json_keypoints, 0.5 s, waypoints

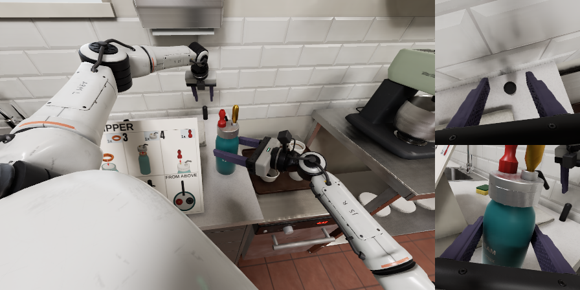R 434 303 1020, -15 97 -21, 99 16 0, 78. L 631 613 1031, 38 35 -86, 68 -74 0, 66. Base. Head 43 41. Camera 132 57 1366, 55 51 -66, 68 -73 0
{"right": {"points": [451.9, 186.9, 1045.3, 385.3, 295.2, 1020.3, 481.7, 310.4, 1019.8]}, "left": {"points": [585.7, 571.0, 1133.5, 660.4, 581.1, 1030.9, 602.5, 644.0, 1030.5]}, "base": [0.0, 0.0, 0.000], "head": [0.746, 0.723]}

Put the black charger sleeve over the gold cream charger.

{"right": {"points": [451.9, 187.2, 1045.1, 390.6, 296.4, 1020.2, 476.4, 309.8, 1019.6]}, "left": {"points": [586.6, 571.2, 1093.7, 654.6, 589.4, 991.2, 610.9, 636.8, 990.9]}}
